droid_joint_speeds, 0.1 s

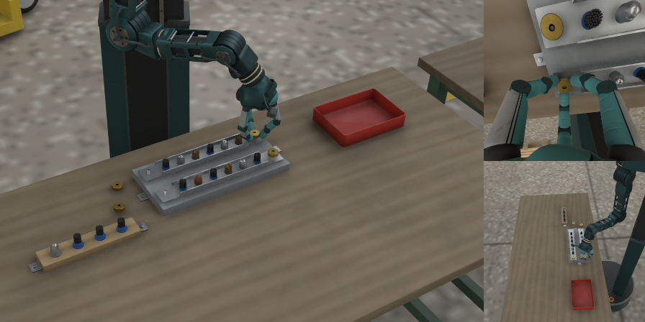R joints -61 -12 114 11 -63 163, 204 268 43, 0 0 -100, -22 -97 0, 23, tips 0 -19 152, 17 10 152, -17 10 152. Torso joints 813. Base. Camera 1784 60 1229, -77 9 -63, 8 100 4

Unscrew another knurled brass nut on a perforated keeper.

[0.48, 0.14, -0.12, 1.29, -0.59, -2.09, 0.85, 0.000, 0.000, 0.000, -0.011, -0.006, -0.001, 0.000, 0.000, 0.000, 0.000, 0.000, 0.000, 0.00]
